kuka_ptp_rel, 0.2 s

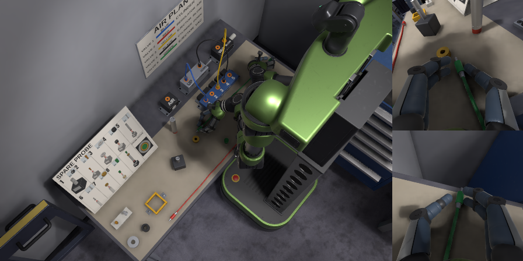R joints -19 -16 82 118 55 11, 360 -327 19, -2 -87 -50, -93 -16 32, 19, tips 0 -19 145, 12 18 147, -12 18 147. L joints -47 -7 74 121 68 18, 376 174 20, 16 85 -50, 88 -35 -32, 24, tips 0 21 146, 12 -20 147, -12 -20 146. Torso joints 737. Base. Camera -107 697 1862, 25 -25 -94, -75 -66 -2

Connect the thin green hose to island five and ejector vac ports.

R: PTP_REL {A1 -0.07, A2 0.05, A3 -0.28, A4 -0.13, A5 -0.05, A6 0.28}
R: GRIP(22.3)
L: PTP_REL {A1 0.05, A2 0.69, A3 -0.81, A4 -0.06, A5 1.31, A6 1.36}
L: GRIP(24.6)
L: SET_thumb({thumb_x 0.0, thumb_y 1.1, thumb_z -0.1})
